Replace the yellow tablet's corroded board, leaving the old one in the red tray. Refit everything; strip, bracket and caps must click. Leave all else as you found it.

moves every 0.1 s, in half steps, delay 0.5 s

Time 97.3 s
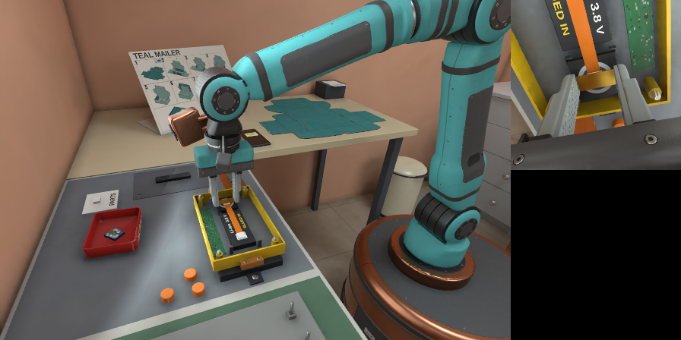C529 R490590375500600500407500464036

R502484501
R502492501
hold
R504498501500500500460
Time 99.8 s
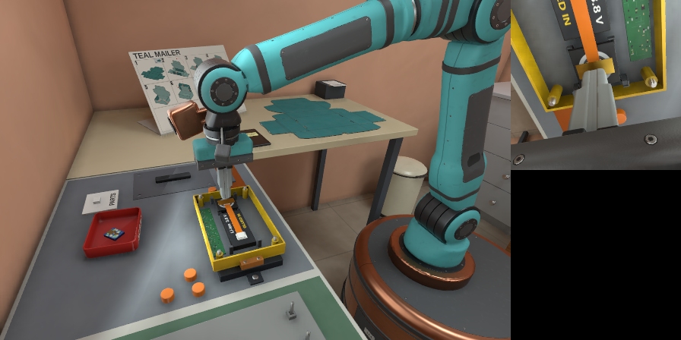C529 R489586378501600500407501464000

R501548574
R501536540
R502520520
hold
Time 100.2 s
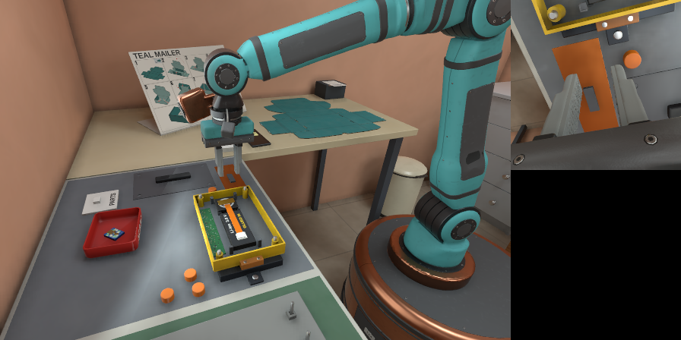C529 R489586400500600500407500464030

hold
hold
R502506501
R502516501
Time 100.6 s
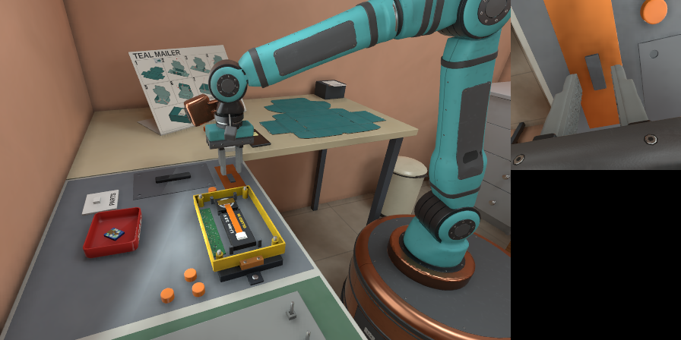C529 R489593412500600500407500464030

R502522501
R502520501
R502512501
hold
hold
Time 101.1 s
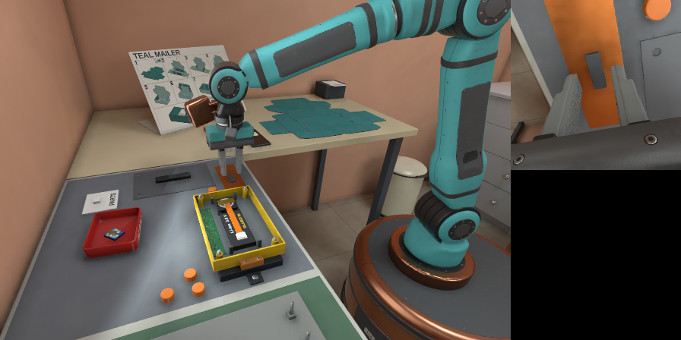C529 R489594412500600500407500464030

hold
R502498501500500500470
hold
hold
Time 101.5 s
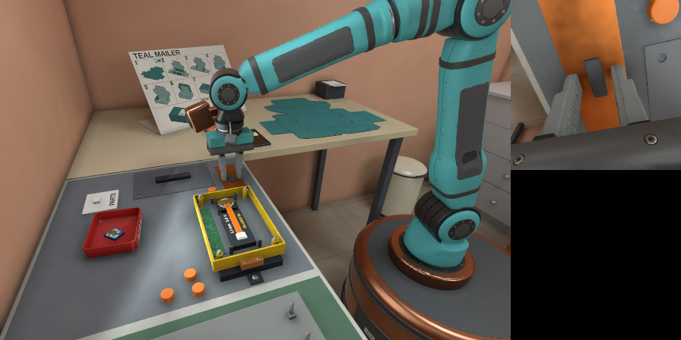C529 R489597412500600500407500464030

hold
hold
hold
hold
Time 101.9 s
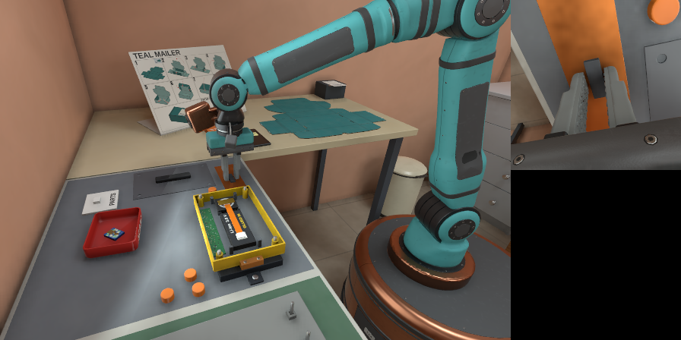C529 R489597412500600500407500464013

hold
hold
R501500503
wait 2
R503466499
R502430494
R505388478
R509370461
R511380428
R513404399
R516444375
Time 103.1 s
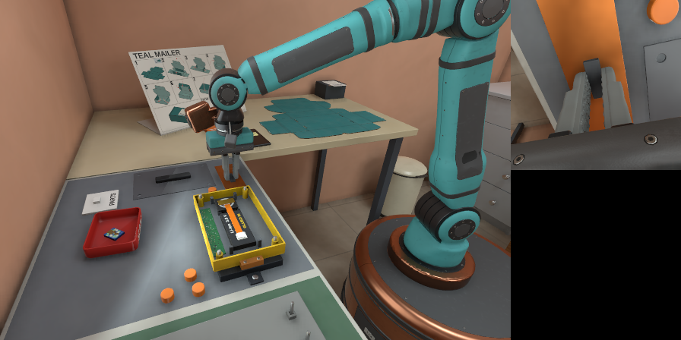C529 R489596412500600500407500464013

R518478358
R520506353
R520526353
R518544363
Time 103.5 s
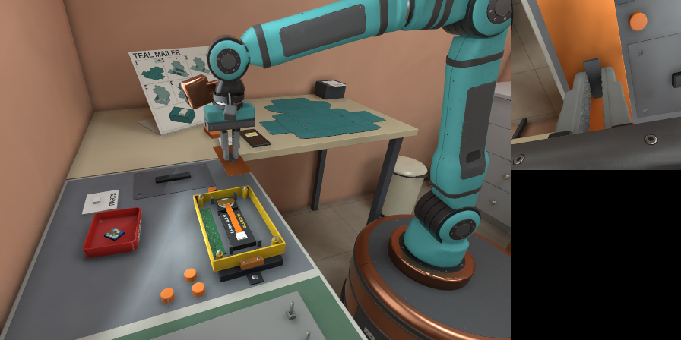C529 R490578405500600500407500464013

R517560379
R513566411
R511564442
R506544470
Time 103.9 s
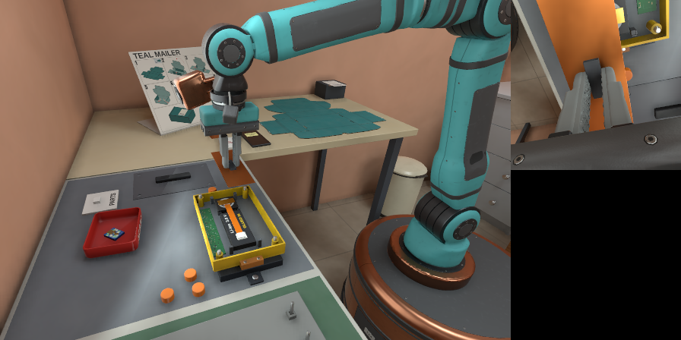C529 R492574383500600501407500464013

hold
hold
hold
hold
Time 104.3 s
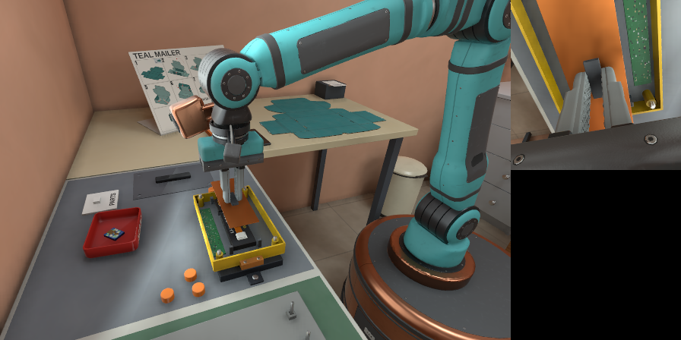C529 R494583365500600501407500464013

R502500501
R502504501
R502508501
R502508501
hold
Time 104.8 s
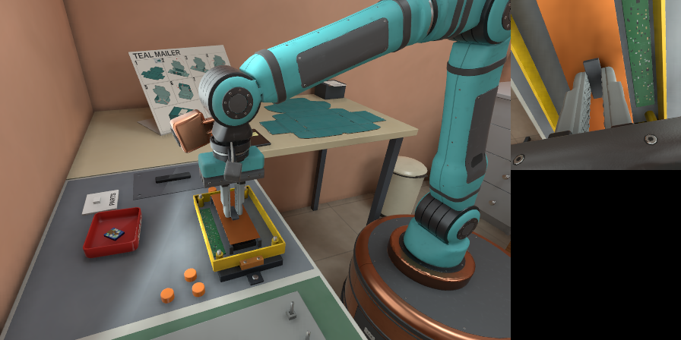C529 R495588362500600500407500464013

hold
R501500503
hold
hold
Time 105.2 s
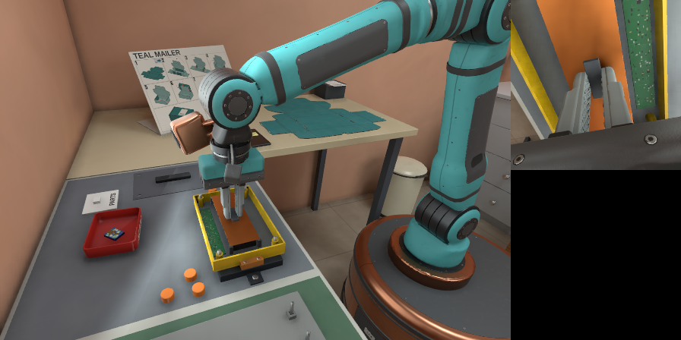C529 R495589362500600500407500464013

R502500501500500500517
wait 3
R504488501
R504472501
R494464511500492500500
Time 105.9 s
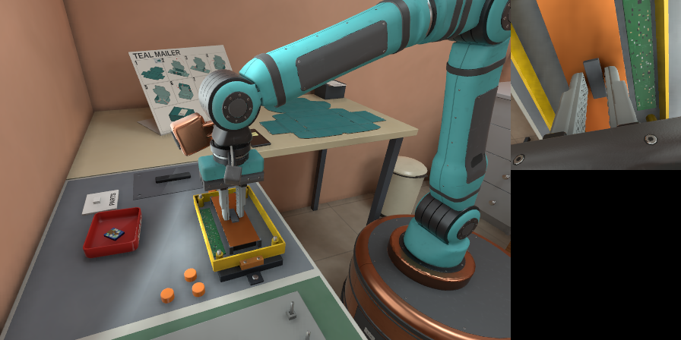C529 R495589362500600500407500464029

R479466525500478500500
R464478539500466500508
R454488548499456502500
R453494552499452502500
R453496552499450502500
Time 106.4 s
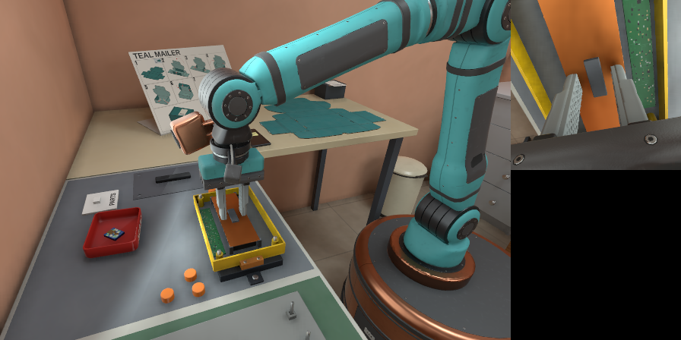C529 R495588362500600500407500464030

R453498552500452500500
R453498552500452500500
R453500554500452500500
R451500553499450502500
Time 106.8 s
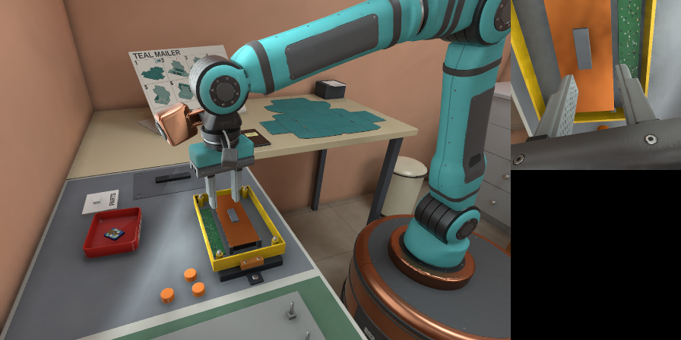C529 R489584367500600500414500448038

R451502553500450500500
R451502551500450500500
R453500552500452500500
R453504552497452501500
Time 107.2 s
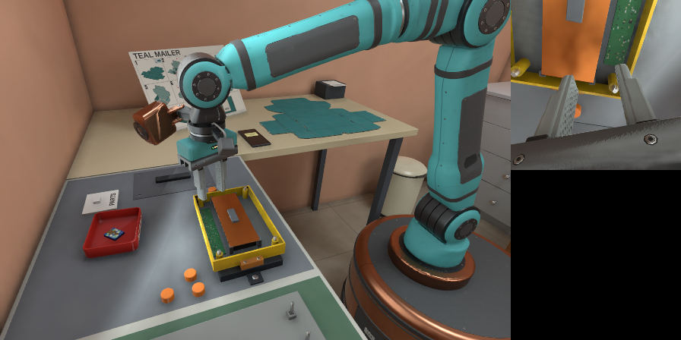C529 R481584375500600500431500427038

R453502552497452501500
R453504552499452502500
R451506553500452500500
R451508551500452500500
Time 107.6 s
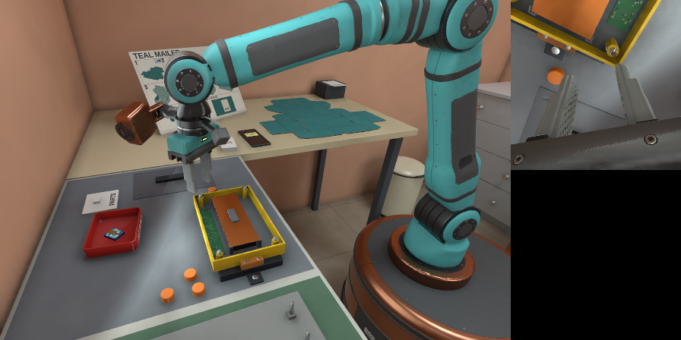C529 R473585383500600500454501411038

R453508554500450500500
R453510552499450502500
R453512552499450502500
R451514553499452502500
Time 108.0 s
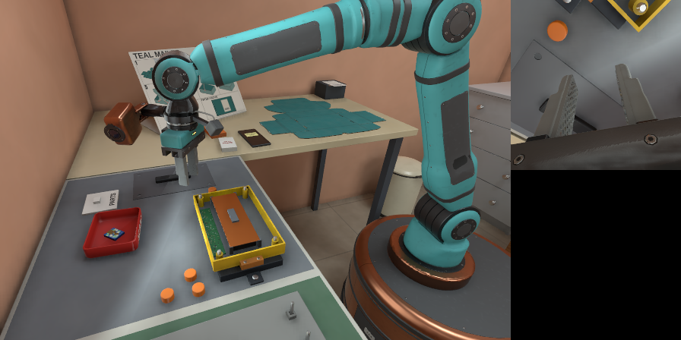C529 R466586391500600500479500402038

R454522548500454500500
R460528544500460500500
R472526533500470500500
R483518520500482500500
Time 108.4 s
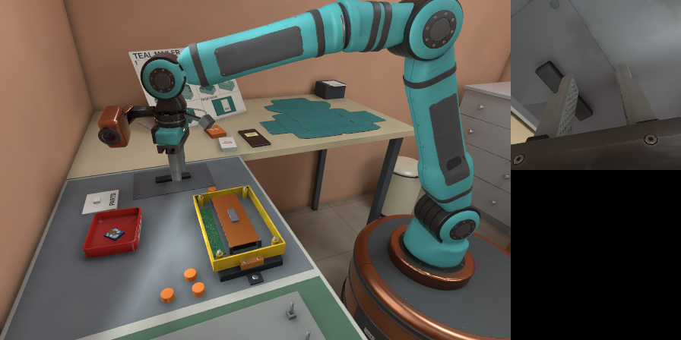C529 R458588400500600500506500400038

hold
hold
hold
hold
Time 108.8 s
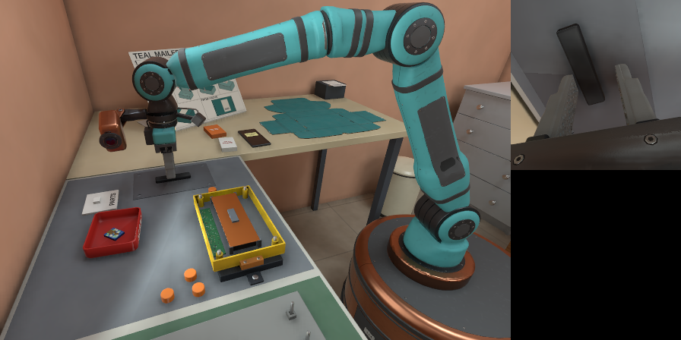C529 R450592407500600500530500405038

R502506501
R502512501
R502518501
R502516501
R502510501
R502504501
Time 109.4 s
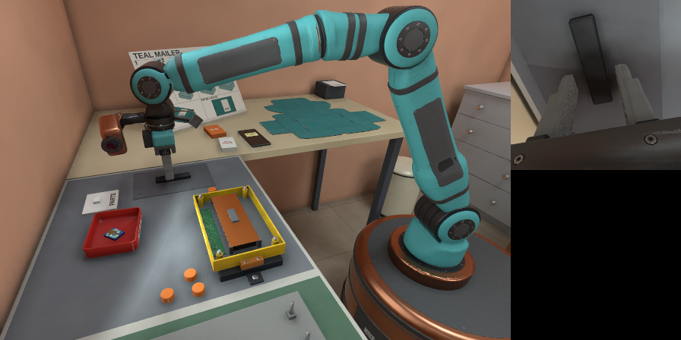C529 R448594408500600500536500407038

hold
R502498501500500500462
hold
hold
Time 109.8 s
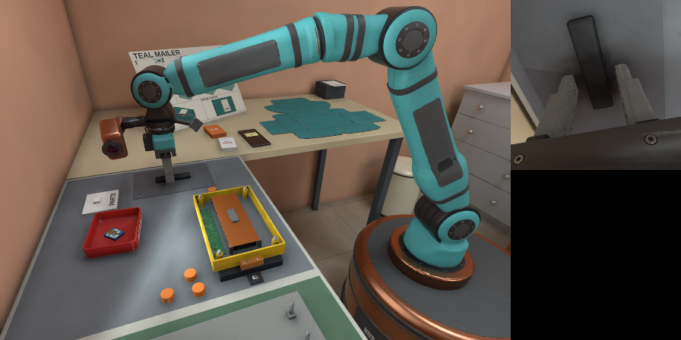C529 R448596408500600500535500406038

hold
hold
hold
R510470495500508500500
